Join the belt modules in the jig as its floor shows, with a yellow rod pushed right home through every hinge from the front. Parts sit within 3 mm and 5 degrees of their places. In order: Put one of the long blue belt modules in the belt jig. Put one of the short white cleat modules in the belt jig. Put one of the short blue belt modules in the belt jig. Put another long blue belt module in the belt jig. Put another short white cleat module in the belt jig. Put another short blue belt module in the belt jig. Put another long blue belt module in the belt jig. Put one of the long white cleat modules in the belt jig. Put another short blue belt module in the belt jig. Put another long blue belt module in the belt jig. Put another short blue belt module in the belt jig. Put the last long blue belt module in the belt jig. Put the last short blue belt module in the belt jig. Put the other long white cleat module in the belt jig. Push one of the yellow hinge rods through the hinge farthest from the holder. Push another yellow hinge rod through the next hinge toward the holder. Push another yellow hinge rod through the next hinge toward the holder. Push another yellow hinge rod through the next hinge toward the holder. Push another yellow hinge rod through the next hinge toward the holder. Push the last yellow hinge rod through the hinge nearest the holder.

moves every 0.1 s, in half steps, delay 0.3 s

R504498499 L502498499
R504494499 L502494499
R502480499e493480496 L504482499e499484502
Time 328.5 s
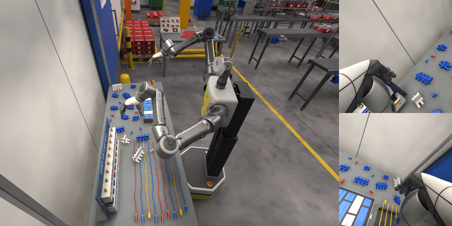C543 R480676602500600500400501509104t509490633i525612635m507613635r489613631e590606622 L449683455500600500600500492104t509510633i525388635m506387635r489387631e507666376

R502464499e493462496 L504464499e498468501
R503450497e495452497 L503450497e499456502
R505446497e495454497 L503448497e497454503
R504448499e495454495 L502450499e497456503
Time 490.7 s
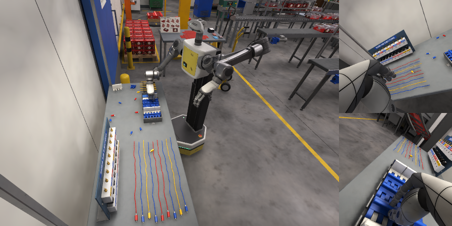C543 R474742569505600505509505401000t517538634i523557634m507549568r489541563e478727670 L563660465500600500586500551104t509510633i525388635m506387635r489387631e656591526

R501478504
R501472504
R501474504
R501482504
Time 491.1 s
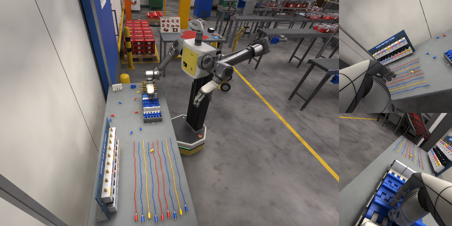C543 R474740569505600505509505401000t517538634i523557634m507549568r489541563e477726670 L563660465500600500586500551104t509510633i525388635m506387635r489387631e656591526

hold
hold
hold
R500500500503514505500
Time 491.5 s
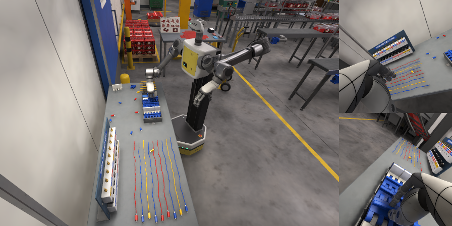C543 R474737569505600505509505401000t517538634i523556634m507549568r489541563e476725669 L563660465500600500586500551104t509510633i525388635m506387635r489387631e656591526

R499500498505526509500
R502500499504518507500
R502502501
R501506502
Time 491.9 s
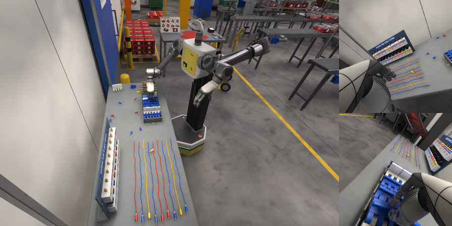C543 R473737569503600507499507400000t517538634i523556634m507549568r489541563e477726667 L563660465500600500586500551104t509510633i525388635m506387635r489387631e656591526

R501510502
R501512502
R501514504
R499518504500502500500
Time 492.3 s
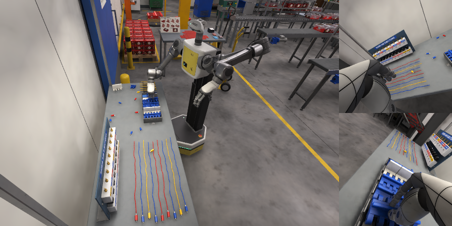C543 R473739569502600508497508400000t517538634i523556634m507549568r489541563e478726667 L563660465500600500586500551104t509510633i525388635m506387635r489387631e656591526

R497520505
hold
Rt502512496i499491496
Rt502511497
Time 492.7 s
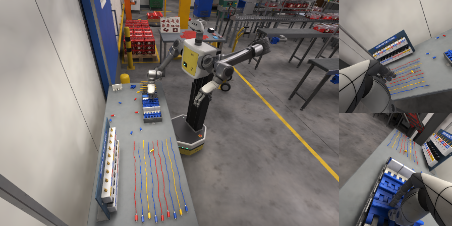C543 R474740568502600507496507400000t517538634i523556634m507549568r489541563e479727668 L563660465499600500586500551104t509510633i525388635m506387635r489387631e656591526

hold
R495508505
R495484505
R495456505
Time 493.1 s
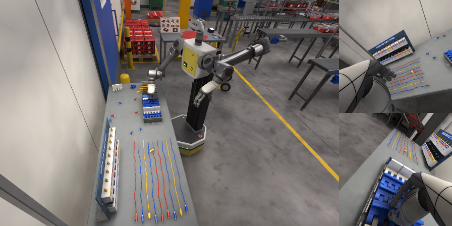C543 R474741568502600507496507400000t516538634i523556634m507549568r489541563e479727668 L563660465500600500586500551104t509510633i525388635m506387635r489387631e656591526

R490432503500506500500
R486424502499512498500t502510497e481480466
R473442499499522498500t502509498
R460464498499532498500
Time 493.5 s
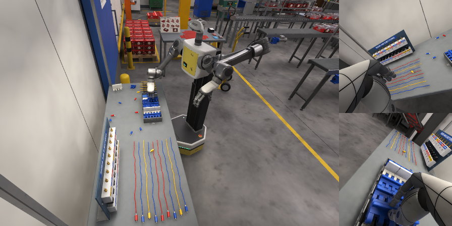C543 R472733569502600507495507400000t517538634i523557634m507549568r489541563e476725665 L562660465500600500586500550104t509510633i525388635m506387635r489387631e656591526

R452484498501536498500t501508498
R449494497499538498500
R449498497499538498500
R452498498499538498500
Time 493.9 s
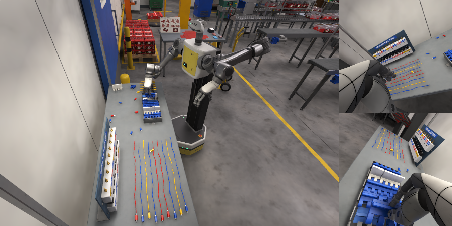C543 R465724568505600507474508404000t516538634i523557634m507549568r489541563e474723660 L563660465500600500586500551104t509510633i525388635m506387635r489387631e656591526

R454498500498538501500
R452498498498538501500
R452500498498536501500
R452500498498538499500
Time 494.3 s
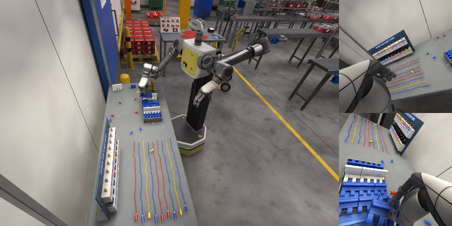C543 R454724567509600504448508415000t516538634i523557634m507549568r489541563e475722657 L563660465500600500586500551104t509510633i525388635m506387635r489387631e656591526

R452498498498538499500
R452498498500538500500
R452498498500538500500
R452498498498538501500
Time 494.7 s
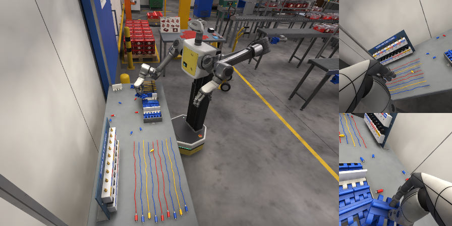C543 R444724566511599500427508432000t516538634i523557634m507549568r489541563e475722654 L563660465500600500586500551104t509510633i525388635m506387635r489387631e656591526

R454498498496536501500e481480491
R454500498498536501500e474476495
R452500500498538501500e483480484
R452498500498538501500e493484475
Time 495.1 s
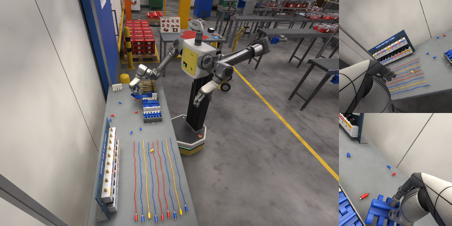C543 R433724564511599496411508455000t516538634i523557634m507549568r489541563e473719650 L563660465500600500586500551104t509510633i525388635m506387635r489387631e656591526

R454500498496536501500e495484474
R458504497496534501500e489482482
R467520501498528501500e484484496
R476534502499520502500e492494502
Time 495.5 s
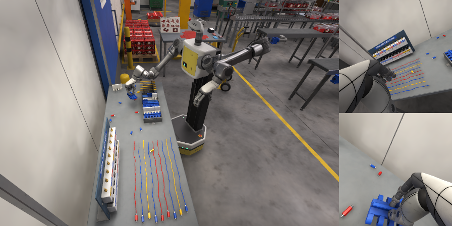C543 R423725563510599491402508481000t516538634i523557634m507549568r489541563e471715646 L563660465500600500586500551104t509510633i525388635m506387635r489387631e656591526

R488544503499510502500e505506505
R497542503
R501540504500500500500
R503538503
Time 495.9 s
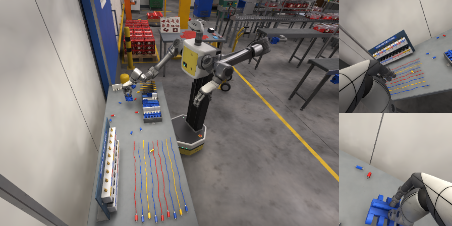C543 R417731563508599489400508496000t516538634i523557634m507549568r489541563e470714646 L563660465500600500586500550104t509510633i525388635m506387635r489387631e656590527

R503538503
R501538502
R501538502
R501538504
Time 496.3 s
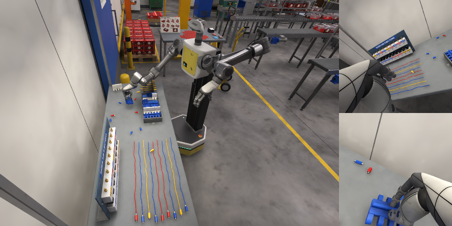C543 R417740563508599489400508496000t516538634i523557634m507549568r489541563e472717647 L563660465500600500586500551104t509510633i525388635m506387635r489387631e656590526

R501538504
R501538504
R502536501
R501532504
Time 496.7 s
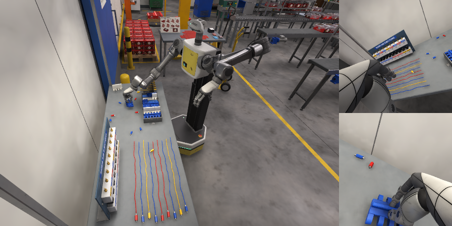C543 R417749563508599489400508496000t516538634i523557634m507549568r489541563e475719648 L563660465500600500586500551104t509510633i525388635m506387635r489387631e656590526

R501518504e499502504
hold
hold
hold
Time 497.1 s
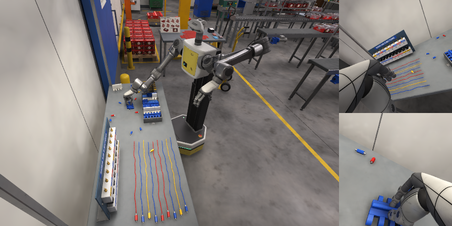C543 R417754563508599489400507496000t516538634i522556634m507549568r489541563e476720649 L563660466499600500586500551104t509510633i525388635m506387635r489387631e656590526

Rt501504499i500495498
Rt500501500i500501500
Rt500499500
Ri500501500
Rt500498500i500502500
R501510504
R501494504t499494500i500507501m500500501
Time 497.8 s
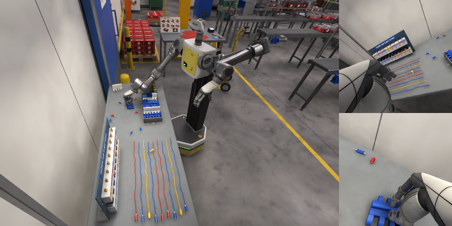C543 R417754563508599489400507496000t516537634i523557634m507549568r489541563e475720649 L563660465500600500586500551104t509510633i525388635m506387635r489387631e656591526

R501474504t498489501i498515502m500499505r500501504
R501442504t498490500i495517501m500500506r500502506
R505418505500498500500t499496500i496510501m500500507r500502506
R514404507500490500500i496503500m500500506r500501504
R523404510501482502500m500499505e472476505
